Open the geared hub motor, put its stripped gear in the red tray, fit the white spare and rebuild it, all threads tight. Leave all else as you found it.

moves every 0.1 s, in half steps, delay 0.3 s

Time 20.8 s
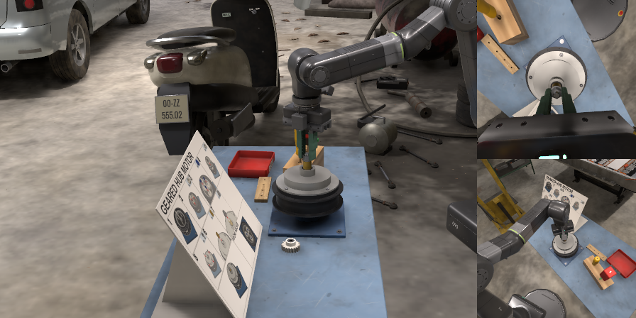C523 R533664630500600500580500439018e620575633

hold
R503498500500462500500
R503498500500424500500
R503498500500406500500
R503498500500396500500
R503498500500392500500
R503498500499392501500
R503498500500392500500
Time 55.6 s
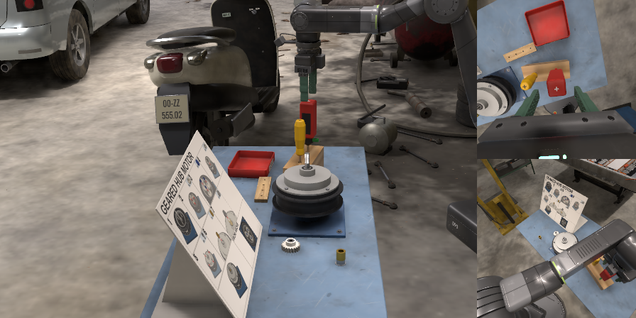C523 R541648704500600500538500592070e621575660

R501516499500498500500
R501534499
R501550499501498501500
R501564499
R501568499
R501560499
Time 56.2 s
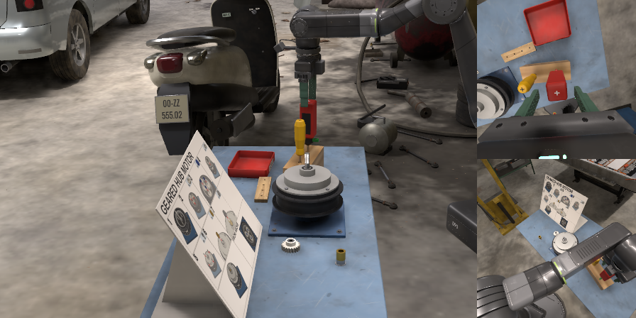C523 R541655704500600500537500593070e620576660

R504544499
R504524499
R501510499
R501502499
hold
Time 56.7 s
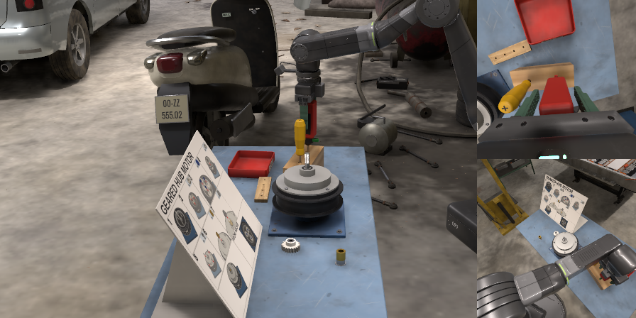C523 R541669704500600500537500593070e617578662

R503498497500500500460
R503496497500500500460
R501498499500500500460
R503498500
R503498500500500500460
R503498497500500500460
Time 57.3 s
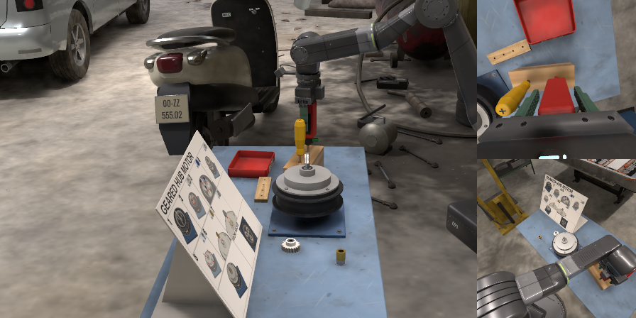C523 R540670704500600500537500593070e616578662

R503498497500500500490
R503498497500500500490
R503498497500500500490
hold
hold
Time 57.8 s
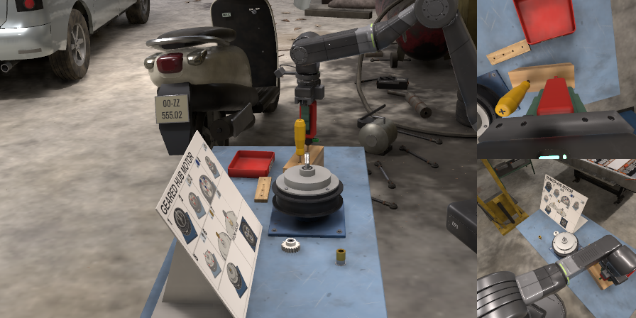C523 R540670704500600500537500593042e616578662

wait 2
R503486500
R504474499
R504454499
R503440497
R501426499
R503422497
R504426484
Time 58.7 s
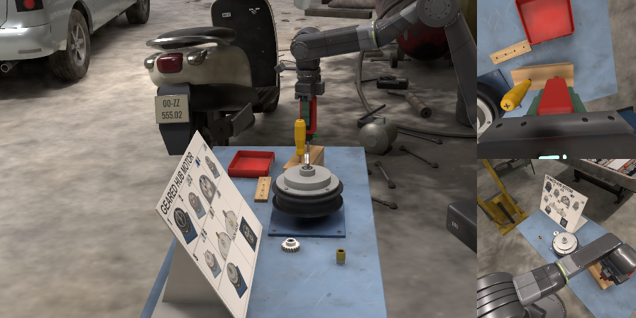C523 R541665704500600500537500593042e618577661

R505430469
R509440442
R511456419
R512470401
R514480394
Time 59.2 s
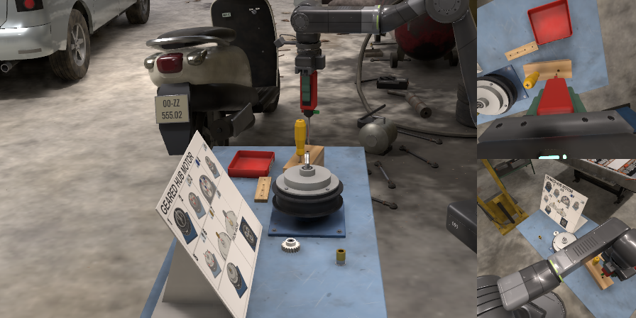C523 R541646701500600500537500593042e622575658

R514484391
R514486391
R514484391
R512486392
R512490398
